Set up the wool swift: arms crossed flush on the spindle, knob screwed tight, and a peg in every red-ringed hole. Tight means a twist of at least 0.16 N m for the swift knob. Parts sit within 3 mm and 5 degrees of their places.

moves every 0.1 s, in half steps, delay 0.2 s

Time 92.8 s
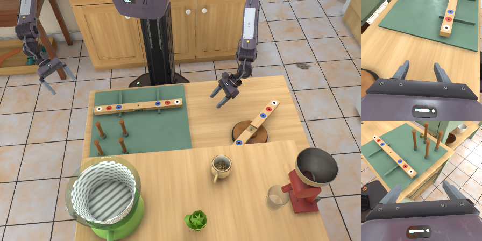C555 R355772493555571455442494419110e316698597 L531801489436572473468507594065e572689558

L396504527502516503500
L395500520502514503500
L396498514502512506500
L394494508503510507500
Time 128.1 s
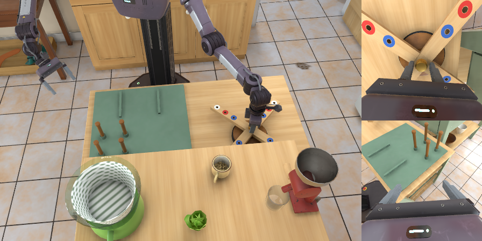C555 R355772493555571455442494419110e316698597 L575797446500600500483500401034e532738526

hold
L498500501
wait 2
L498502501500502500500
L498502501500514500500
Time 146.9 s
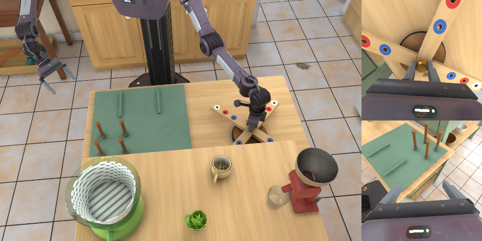C555 R355772493555571455442494419110e316698597 L575798447500600500547500588029e530739526

L500496500500606500500
L500496500500604500500
L500496500500604500500
L500496500500606500500
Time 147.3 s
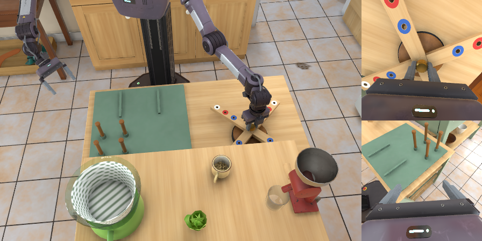C555 R355772493555571455442494419110e316698597 L575798447500600500596500528029e533737526

L500496500500606500500
L500494500500604500500
L498494501498604501500
L497494500498604501500
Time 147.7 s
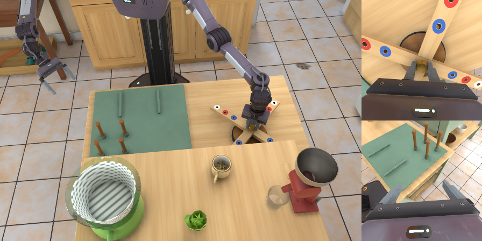C555 R355772493555571455442494419110e316698597 L575798447500600501587500450029e538731524

L497494500500604500500
L498494501500604500500
L498494501501606502500
L498494501501606502500
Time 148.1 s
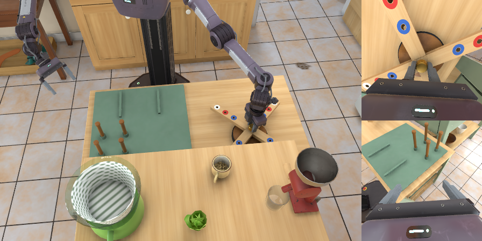C555 R355772493555571455442494419110e316698597 L575798447501600500525500403029e541724522

L498494501501604502500e498492494
L498494501500604500500
L497494502500604500500e498498497
L497494502500604500500
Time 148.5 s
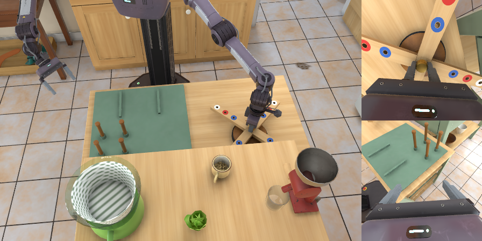C555 R355772493555571455442494419110e316698597 L575798446500600500447500415029e542721521

L498494501500600500500e498492494
L498494501500574500500
L500494503500546500515
L500494503500524500500
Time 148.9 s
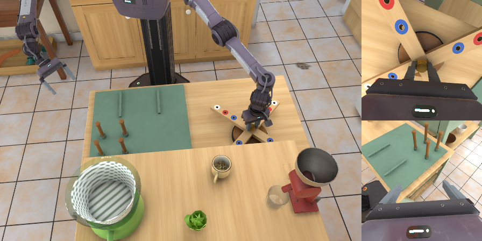C555 R355772493555571455442494419110e316698597 L575798446500600500402500478029e542720521

hold
hold
hold
hold
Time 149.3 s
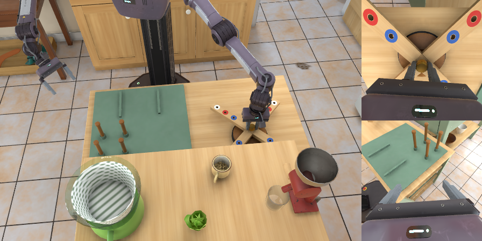C555 R355772493555571455442494419110e316698597 L575798446500600500400500500029e542719520

L498498504500496500500
L498498504500484500500
L498498504500466500500
L498498504500436500500
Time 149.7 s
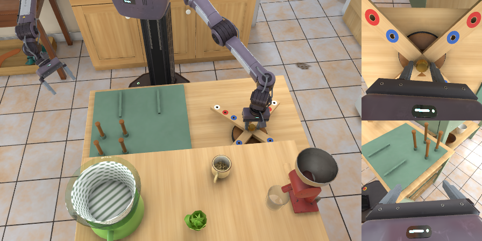C555 R355772493555571455442494419110e316698597 L575798446500600500400500499044e542719520

L497498502500408500500
L498498504500398500500
L498496504499396498500e493524508
L498498504499394498500
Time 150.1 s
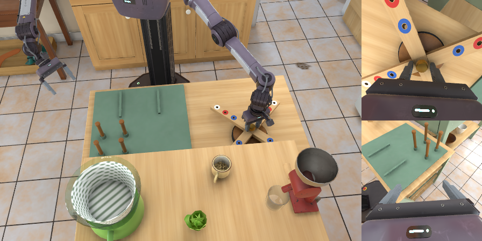C555 R355772493555571455442494419110e316698597 L575798446500600501411500454044e542720521

L498498504500396500500
L498498504500396500500
L498498504500396500500
L498498504500396500500e481534508
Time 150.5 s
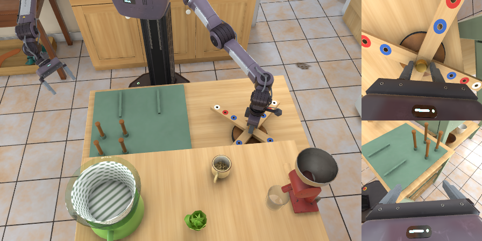C555 R355772493555571455442494419110e316698597 L575798446500600500471500404044e541725523

L498496504500396500500
L498498504502396499500
L498498501500396497500
L498498501499396498500
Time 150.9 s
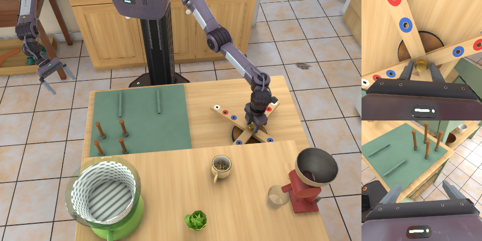C555 R355772493555571455442494419110e316698597 L575798446499600500558500419044e536734525

L498498504500396500500
L498498504500398500500
L500498503499398498500
L500498503500396500500
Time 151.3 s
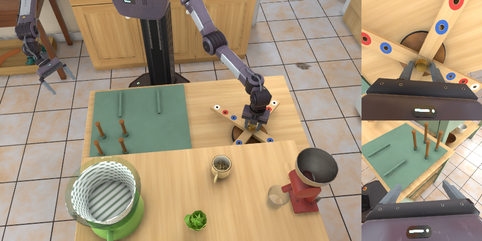C555 R355772493555571455442494419110e316698597 L575798447500600500597500476044e533738526

L500498503500396500500
L498496501502398499500
L498498501502398499500
L500498503499396498500
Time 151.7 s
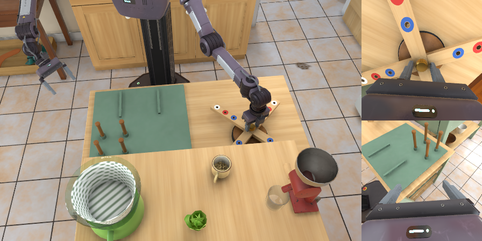C555 R355772493555571455442494419110e316698597 L575798447500600500585500553044e530739525

L500498503499396498500
L501496502500396500500
L500496503500396500500
L500498503500396500500
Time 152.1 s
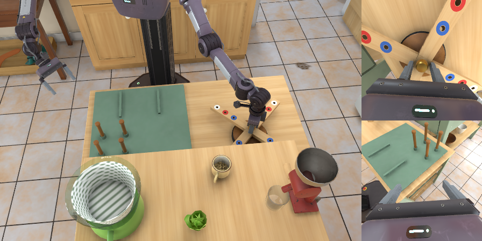C555 R355772493555571455442494419110e316698597 L575798446500600500521500598044e528737523

L500498503500398500500
L501498504502398499500
L500498503502396499500
L500496503499396498500
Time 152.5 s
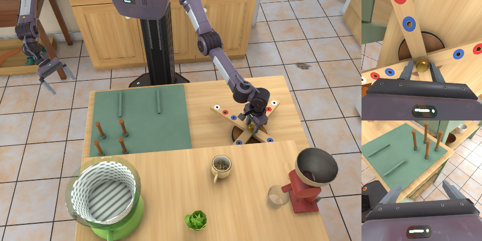C555 R355772493555571455442494419110e316698597 L575798446500600500445500583044e527730517

L498496504499396498500
L498498504500396500500e504478492
L498498504500398500500e500492497
L500498503500396500500e500498500
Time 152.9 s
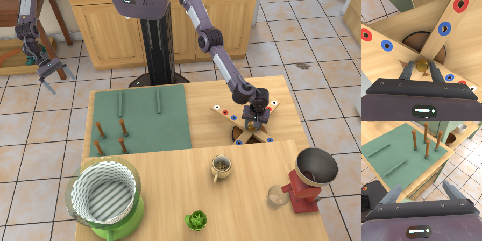C555 R355772493555571455442494419110e316698597 L575798446500600500402500518044e527722513

L500498503500400500500e500498500
L499498506500426500500
L498500504500454500500e499500498
L500498503499476498500
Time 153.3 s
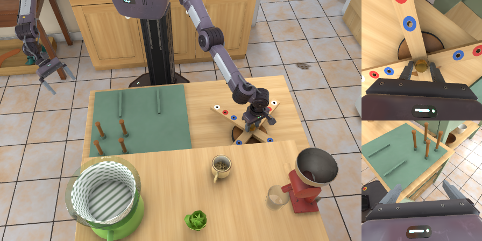C555 R355772493555571455442494419110e316698597 L575798446500600500418500443044e528721513

L498498504
hold
L498498504500502500460
L498498504500502500460
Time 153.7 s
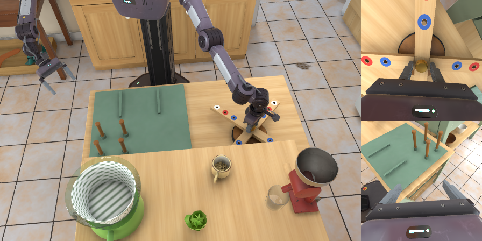C555 R355772493555571455442494419110e316698597 L575798446500600500432500426044e527722513

L500498503500500500460
hold
hold
L498496504500500500465
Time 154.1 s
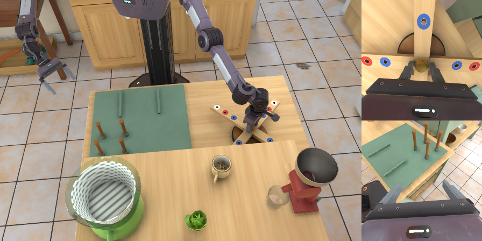C555 R355772493555571455442494419110e316698597 L575798446500600500432500427044e527722513

hold
hold
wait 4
L497496502500516500500
L497496502500536500500
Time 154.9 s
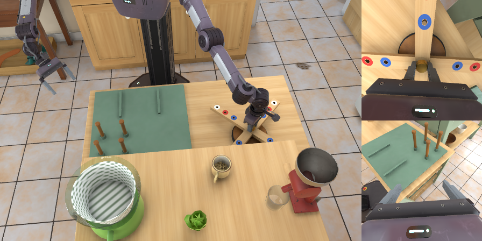C555 R355772493555571455442494419110e316698597 L575798446500600500432501426029e528722513

L497496502498566501500
L497496502498592501500
L498496504500602500500
L498496504500604500500
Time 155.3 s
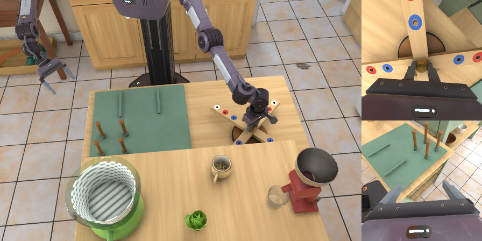C555 R355772493555571455442494419110e316698597 L575798446500600500414500448029e527724514

L498496504501604502500e505532522
L498496504501604502500
L500496503500604500500
L500496503500604500500
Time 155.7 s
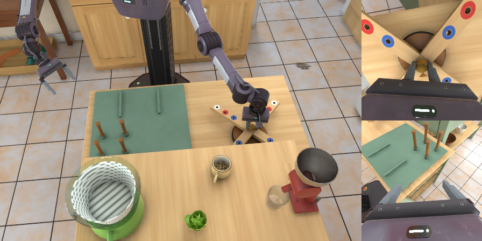C555 R355771493555571455442494419110e316698597 L575798446500600500406500535029e527734520

L500496503501604502500
L500496503501604502500
L501496502501604502500
L501496502501604502500
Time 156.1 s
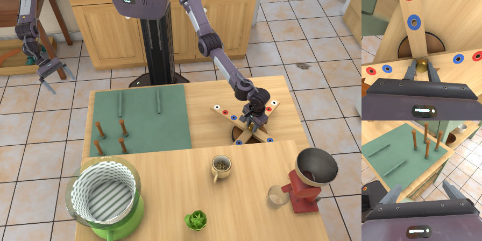C555 R355772493555571455442494419110e316698597 L575798446500600500451500587029e528738523

L501496502500602500500
L501496502500604500500
L501496502500604500500
L503496500500604500500
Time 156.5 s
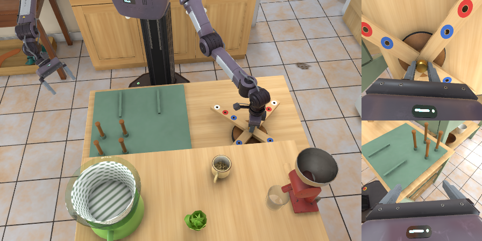C555 R355772493555571455442494419110e316698597 L575798447500600500528500596029e530740526

L502496499500604500500
L502496499500602500500
L502496499500602500500
L500496500500604500500
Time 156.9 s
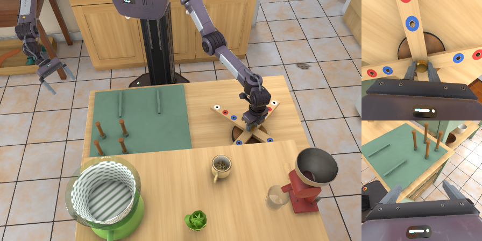C555 R355772493555571455442494419110e316698597 L575798447500600500589500546029e533738526

L499496498500604500500
L499496498500604500500
L499496498498604501500
L499496498498602501500
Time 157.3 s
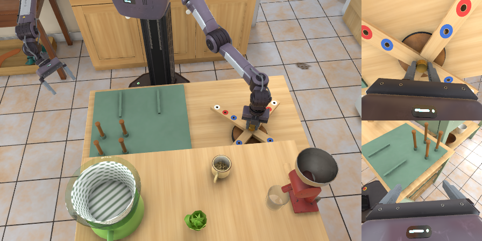C555 R355772493555571455442494419110e316698597 L575798447500600501595500468029e537732525

L497496500500604503500
L497496500500604503500
L497496500500604503500
L496496501501602502500
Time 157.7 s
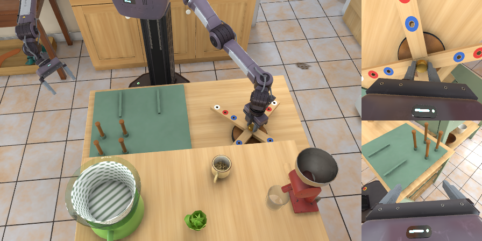C555 R355772493555571455442494419110e316698597 L575798447501600500543500410029e541725523

L496494501500602500500e499486493
L497494502501604502500e500492497
L497494502501604502500
L497494502500604500500e498498497
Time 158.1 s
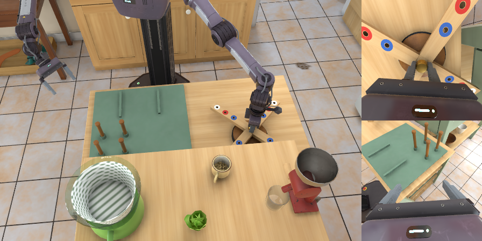C555 R355772493555571455442494419110e316698597 L575799446501600500465500406029e542721521

L497494502500604500500
L497494502500600500500
L498494504500576500500
L498494504500546500514e496502498
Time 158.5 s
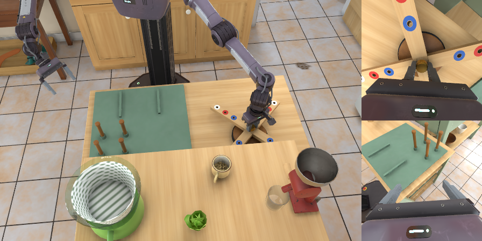C555 R355772493555571455442494419110e316698597 L575799446500600500405500469029e542719520

L498494504500522500500
hold
hold
L498494504500500500500
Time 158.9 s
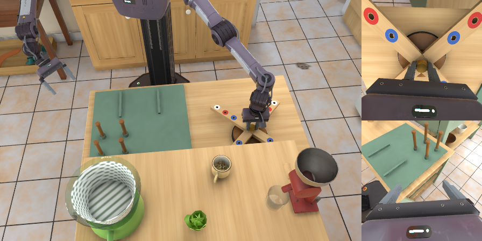C555 R355772493555571455442494419110e316698597 L575799446500600500400500499029e542720521

hold
L498500504500498500500
L498498504500484500500
L498498504500466500500
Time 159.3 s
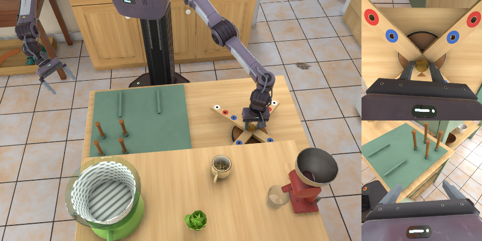C555 R355772493555571455442494419110e316698597 L575798446500600500400500499043e542720521

L498498504500438500500
L498498504500414500500
L498498504500404500500e494520505
L498498504500400500500
